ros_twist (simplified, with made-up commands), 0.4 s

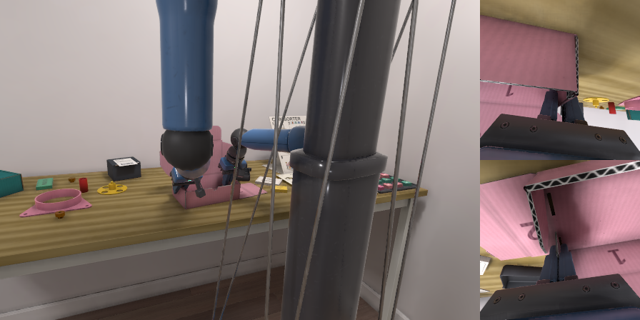R 495 -105 814, 44 0 -90, 1 100 1, 6. L 470 107 830, 69 5 -72, -1 100 6, 14. Base. Camera -452 420 1194, 82 -51 -25, -52 -85 3

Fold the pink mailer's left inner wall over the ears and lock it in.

right_twist: {linear: {x: 0.008, y: -0.008, z: 0.003}, angular: {x: 0.01, y: -0.01, z: -0.04}}
right_gripper: {position: 0.000}
left_twist: {linear: {x: 0.010, y: -0.008, z: 0.080}, angular: {x: -0.10, y: -0.04, z: -0.04}}
left_gripper: {position: 0.009}
cmd_vel: {linear: {x: 0.000, y: -0.001}, angular: {z: -0.004}}
